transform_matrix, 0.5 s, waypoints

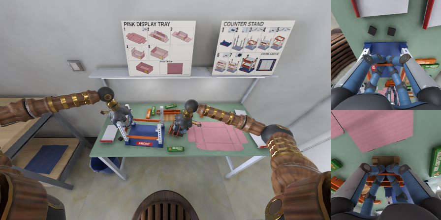R 611 -107 29, 6 18 -98, -43 89 13, 13, tips 0 -16 178, 14 -1 179, -1 17 179, -18 1 179. L 587 274 121, 0 -16 -99, 76 64 -10, 7, tips 0 13 178, 13 1 178, -1 -14 178, -13 -1 178. Base. Head 0 46. Camera 116 1 766, 69 0 -72, 0 -100 0
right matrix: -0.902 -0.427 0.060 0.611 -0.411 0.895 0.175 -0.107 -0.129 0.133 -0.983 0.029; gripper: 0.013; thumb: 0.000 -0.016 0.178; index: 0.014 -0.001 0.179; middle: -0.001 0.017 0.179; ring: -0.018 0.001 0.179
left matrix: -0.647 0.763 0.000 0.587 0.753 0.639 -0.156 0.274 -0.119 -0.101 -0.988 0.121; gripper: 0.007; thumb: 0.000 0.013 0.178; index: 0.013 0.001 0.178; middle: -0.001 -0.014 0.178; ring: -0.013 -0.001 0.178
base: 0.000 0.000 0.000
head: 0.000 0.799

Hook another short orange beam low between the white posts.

right matrix: -0.902 -0.427 0.061 0.612 -0.411 0.894 0.179 -0.107 -0.131 0.136 -0.982 0.026; gripper: 0.000; thumb: 0.000 -0.008 0.176; index: 0.006 0.000 0.174; middle: 0.000 0.005 0.174; ring: -0.005 0.000 0.174
left matrix: -0.647 0.763 -0.008 0.587 0.747 0.631 -0.207 0.273 -0.152 -0.140 -0.978 0.100; gripper: 0.000; thumb: -0.002 0.001 0.171; index: 0.000 -0.009 0.170; middle: 0.008 0.000 0.170; ring: 0.003 0.009 0.168
base: 0.000 0.001 0.000
